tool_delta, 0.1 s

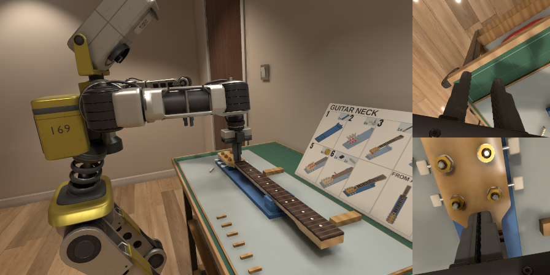R 99 328 883, 0 100 0, 96 0 28, 3. L -109 238 1205, 0 100 1, 88 0 -48, 25. Base. Camera 402, -2 26 97, 100 8 0

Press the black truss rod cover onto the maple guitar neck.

R500500500500500500497 L500500500 B500500500
